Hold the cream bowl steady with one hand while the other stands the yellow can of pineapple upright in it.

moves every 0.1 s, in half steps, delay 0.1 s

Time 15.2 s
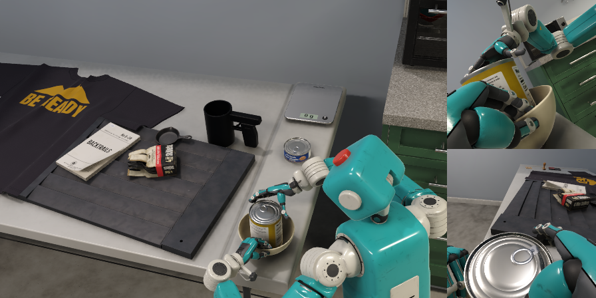C540 R505772508456567440421503561064t510476571i514587570m502588571r492588568l479584554e580770538 L503789490570564531477562425000t511473582i514462583m503466583r491470580l482468572e497788421

R518482514t500499499 L502494496t500502500i500498500m500498500r500498500l500498500
R523472523 L503488493t500504500i501496500m500496500r500495500l500496500
R529462531 L503480490t500508499i500492499m500489499r499489499l499487501
R531456537 L502474486t500507500i500494499m500491499r500488500l499491501
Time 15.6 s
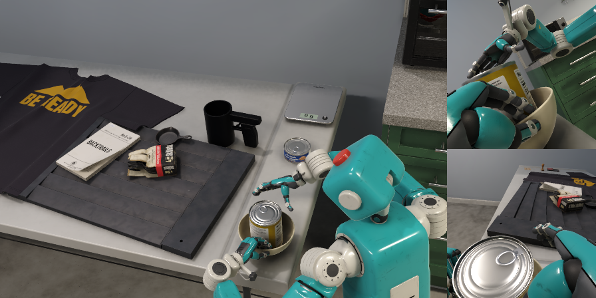C540 R509767513456567440421503561064t510475570i514587570m502588571r492588568l479584554e584767540 L503786489570564531477562425009t511478582i515457583m503461583r491464581l482463572e497787421

R531456540 L502466479i499498500m500494500l500492500
R527458537 L501456467r501495500l501496500
R521466529 L500450458
R517476520 L500450451
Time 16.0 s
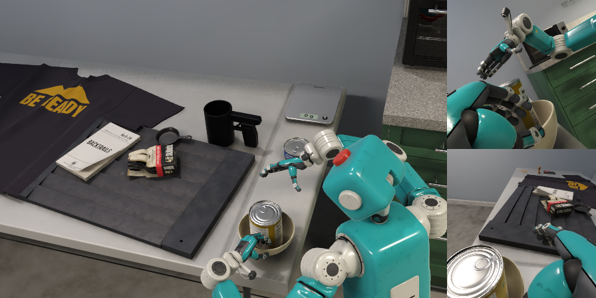C540 R514758521456567440421503561064t510475570i514587570m502588571r492588568l479584554e588763541 L502778483570564531477562425018t511483582i514455583m503455583r491455580l482455572e499787419

R511486512 L500458456
L501470467
L502482482
L503492490
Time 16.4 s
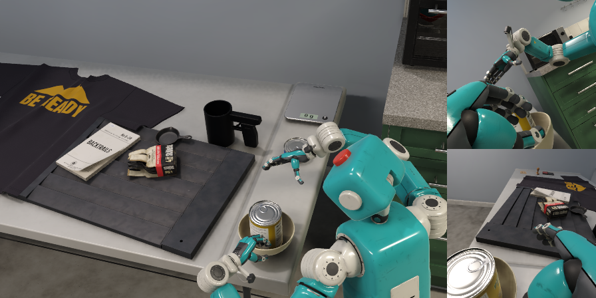C540 R515757522456567440421503561064t510475570i514587570m502588571r492588568l479584554e589762541 L502772476570564531477562425018t511483582i514455583m503455583r491455580l482454572e501786417

hold
hold
hold
hold
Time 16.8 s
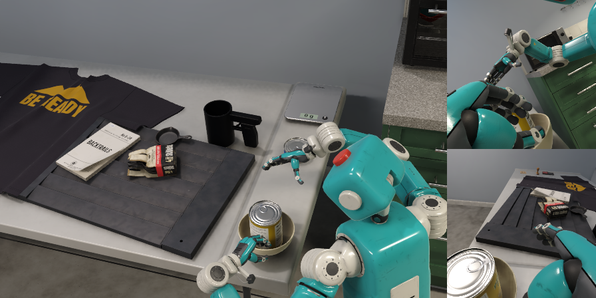C540 R515757522456567440421503561064t510475570i514587570m502588571r492588568l479584554e589762541 L502772475570564531477562425018t511483582i514455583m503455583r491455580l482454572e501786417

hold
hold
hold
hold
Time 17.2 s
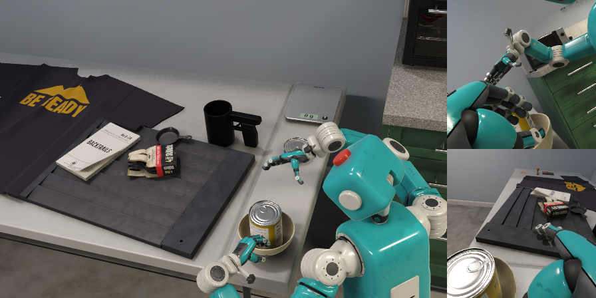C540 R515757522456567440421503561064t510475570i514587570m502588571r492588568l479584554e589762541 L502772475570564531477562425018t511483582i514455583m503455583r491455580l482454572e501786417

done
